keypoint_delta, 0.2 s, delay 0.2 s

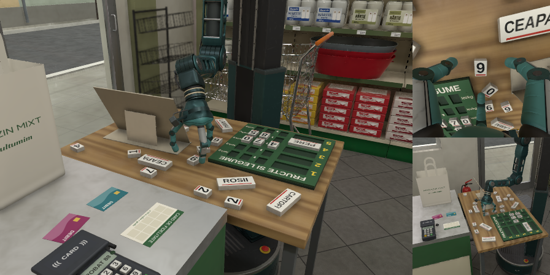R -31 457 901, -3 100 2, -36 -3 93, 100, tips 0 -59 153, 50 29 152, -50 29 152. Base. Camera 500, 0 42 91, 100 0 0

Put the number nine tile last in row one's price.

R499514499489500527510502473t500515500i486492500m514492500 B500500500
